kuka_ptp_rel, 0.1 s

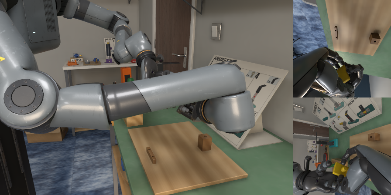R joints 27 29 -12 76 108 -97 45, 509 -103 215, -70 70 14, 47 60 -65, 14, tips 17 25 108, 26 66 109, 6 45 64, -14 43 57. L joints 59 50 -86 121 29 -29 -100, 511 -97 220, 70 -70 -13, 43 27 86, 57, tips 17 -10 124, 27 -83 124, 6 -84 125, -13 -40 67. Torso joints 770. Camera 405 -678 400, 4 95 -32, 100 -4 -1

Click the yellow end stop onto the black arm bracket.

R: GRIP(0.4)
L: GRIP(56.2)
L: SET_thumb({thumb_x -0.1, thumb_y -1.3, thumb_z 0.0})
L: SET_index({index_x 0.0, index_y 1.5, index_z 0.0})
L: SET_middle({middle_x 0.0, middle_y 1.6, middle_z 0.0})
